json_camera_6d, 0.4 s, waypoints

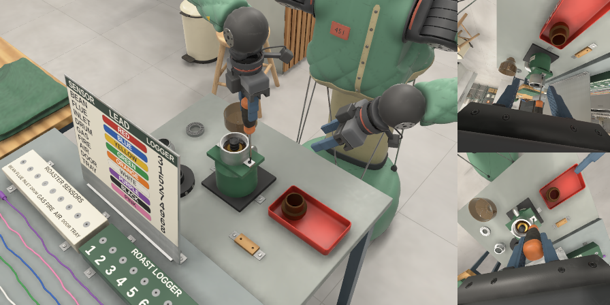R 46 -95 1033, 6 68 73, 44 64 -63, 28. L 217 -35 1049, -59 26 76, -47 66 -59, 56. Camera 989, -5 -69 -72
{"right": {"position": [0.046, -0.095, 1.033], "rotation": [0.897, -0.356, 0.264, 0.439, 0.637, -0.634], "gripper": 0.028}, "left": {"position": [0.217, -0.035, 1.049], "rotation": [0.658, 0.706, 0.261, -0.471, 0.657, -0.589], "gripper": 0.056}}

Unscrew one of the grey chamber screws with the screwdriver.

{"right": {"position": [0.046, -0.093, 1.036], "rotation": [0.986, 0.079, -0.149, -0.160, 0.721, -0.674], "gripper": 0.000}, "left": {"position": [0.217, -0.035, 1.049], "rotation": [0.658, 0.706, 0.261, -0.471, 0.657, -0.589], "gripper": 0.056}}
